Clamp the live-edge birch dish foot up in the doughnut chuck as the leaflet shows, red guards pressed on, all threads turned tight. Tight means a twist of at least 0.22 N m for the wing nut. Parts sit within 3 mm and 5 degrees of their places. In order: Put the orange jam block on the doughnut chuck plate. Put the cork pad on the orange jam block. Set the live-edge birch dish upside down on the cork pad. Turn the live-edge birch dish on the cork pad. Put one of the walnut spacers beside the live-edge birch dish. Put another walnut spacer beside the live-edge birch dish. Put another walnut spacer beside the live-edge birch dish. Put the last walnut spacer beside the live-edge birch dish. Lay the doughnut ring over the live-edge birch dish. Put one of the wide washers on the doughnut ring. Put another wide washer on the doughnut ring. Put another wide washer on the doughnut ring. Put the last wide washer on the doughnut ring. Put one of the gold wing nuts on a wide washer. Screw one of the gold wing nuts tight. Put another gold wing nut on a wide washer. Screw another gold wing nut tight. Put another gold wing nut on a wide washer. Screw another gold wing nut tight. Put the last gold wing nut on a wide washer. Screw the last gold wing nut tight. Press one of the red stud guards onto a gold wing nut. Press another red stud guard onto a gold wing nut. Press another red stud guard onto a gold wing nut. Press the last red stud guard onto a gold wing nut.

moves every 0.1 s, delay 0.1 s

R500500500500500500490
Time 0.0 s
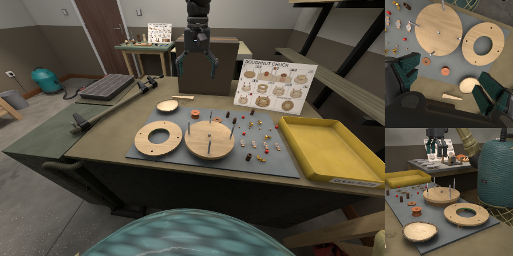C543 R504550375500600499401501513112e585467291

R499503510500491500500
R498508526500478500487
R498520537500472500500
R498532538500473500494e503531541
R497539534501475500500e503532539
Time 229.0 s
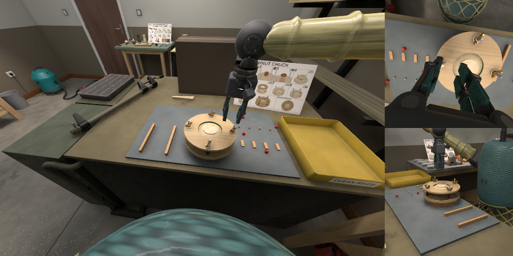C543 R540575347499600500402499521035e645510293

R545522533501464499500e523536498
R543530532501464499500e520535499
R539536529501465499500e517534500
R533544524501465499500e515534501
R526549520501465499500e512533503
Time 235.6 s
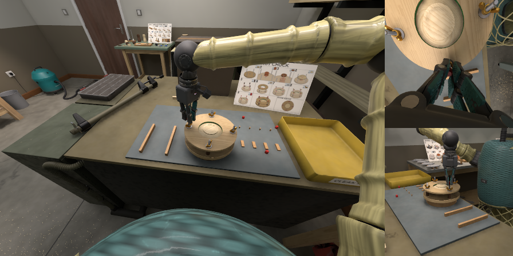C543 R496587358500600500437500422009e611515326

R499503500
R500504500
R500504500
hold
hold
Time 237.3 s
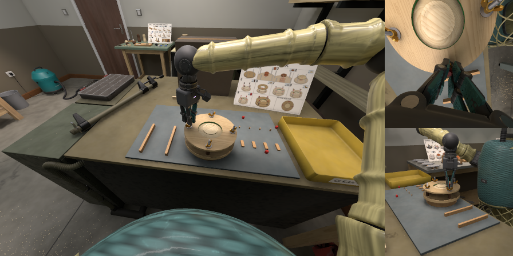C543 R496590357500600500437500422009e611515327

hold
hold
R499498500500500500516
R499499500
hold
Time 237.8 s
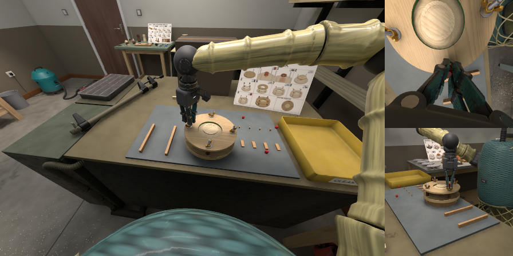C543 R496590358500600500437500422011e611515327

hold
hold
hold
hold
R503478501
R508456504500500500503e507486486
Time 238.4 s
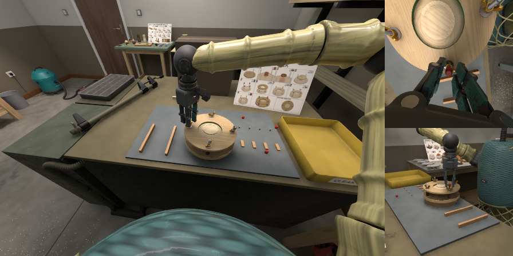C543 R496589358500600500437500422025e611515327

R519450510e515489483
R531459517e521495483
R543473525e527502484
R549486527e530509486
R551498529500499500500e530514487
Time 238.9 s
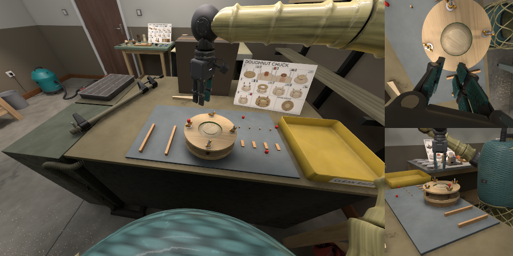C543 R511568367500600500437500422028e620511319

R551506529500499500503e528517488
R551511529e526518490
R550515529500500499504e524518491
R549519528e522519492
R548523527e521520492
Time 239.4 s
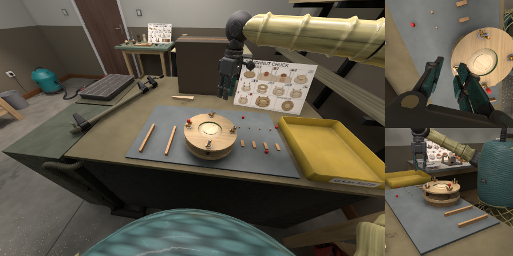C543 R539572382499600499438499422032e635520313

R547526527501499499500e519521493
R546528526e517521494
R544532525501500499503e516521495
R541535524e514521497
R538540522e512522498
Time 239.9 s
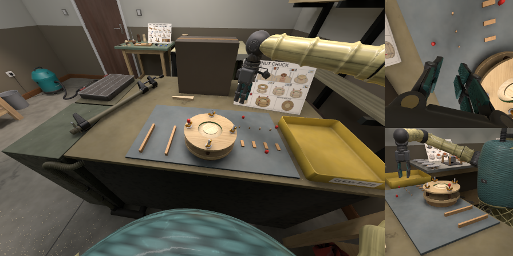C543 R564587397499600500438499421035e645532309

R534544520e510523499
R525546515e508523501
R517544510e506520502
R508528505
hold
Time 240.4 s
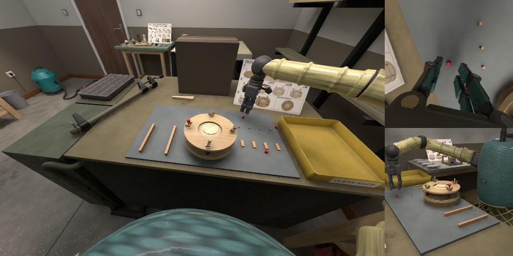C543 R578610405500600499438499421035e650544309

hold
R498500499
R499501500500499500500
hold
R499507500500500500491
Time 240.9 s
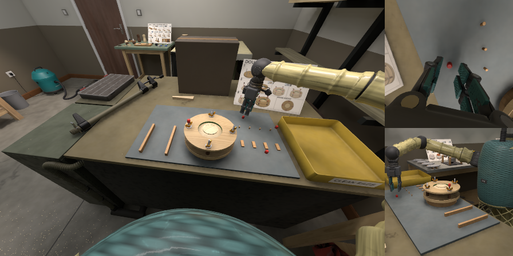C543 R578611405500600500439500421035e651545309

R497520499
R497527499
R499524500e501512503
R500515500
hold
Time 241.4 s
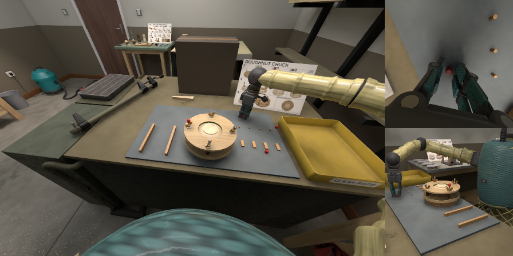C543 R578622405500600500439500421026e651548310

R499500500500500500480
hold
hold
hold
hold
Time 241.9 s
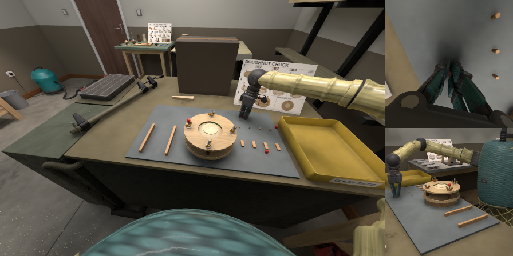C543 R578622405500600500439500421009e651549311

hold
R495477495
R490455489e500481493
R481448480e500479492
R473456472e498478493
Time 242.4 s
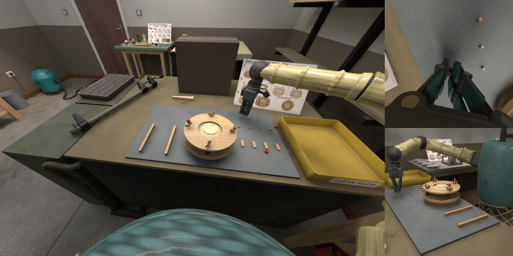C543 R575610402500600500439500421009e651545309

R468463467e497479494
R465468463499501500500e497482495
R462472461e495481496
R461476460e493482498
R460479459e492482499
